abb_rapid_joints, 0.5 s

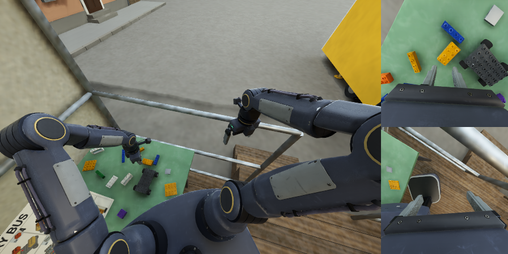R joints 20 -7 2 122 -21 61 -8, 291 -341 295, 0 0 -100, 0 -100 0, 110. L joints -3 54 3 100 -42 35 -47, 468 139 59, 0 0 -100, -100 -3 0, 38. Torso joints 537. Base. Camera 43 -26 805, 58 -21 -79, -34 -94 0
T_ROB_R: MoveAbsJ [19.7,-7.4,2.0,121.6,-21.5,61.3,-8.0], vmax, fine, tool0;
T_ROB_R: g_MoveTo 110.0;
T_ROB_L: MoveAbsJ [-3.2,54.1,2.6,100.3,-41.6,34.7,-47.1], vmax, fine, tool0;
T_ROB_L: g_MoveTo 38.0;
Set_torso [537.4];
Set_base [0.0,0.0,0.0];

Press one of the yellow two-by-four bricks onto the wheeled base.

T_ROB_L: MoveAbsJ [-1.6,57.4,9.3,99.9,-50.1,37.0,-70.8], vmax, fine, tool0;
